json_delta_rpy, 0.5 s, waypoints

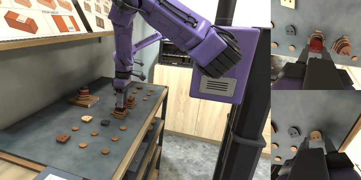R 535 -303 43, 0 -1 -100, 40 -92 0, 52. L 417 80 79, 1 0 -100, 1 -100 0, 44. Base. Camera 120 809 443, 29 -89 -36, -95 -32 4

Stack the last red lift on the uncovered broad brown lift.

{"right": {"position": {"x": 0.2, "y": -0.2, "z": -9.8}, "rotation": {"roll": 0.1, "pitch": 0.3, "yaw": 0.0}}, "left": {"position": {"x": 0.3, "y": -0.2, "z": -18.1}, "rotation": {"roll": -0.2, "pitch": 0.2, "yaw": -0.6}, "grip": 0.44}}
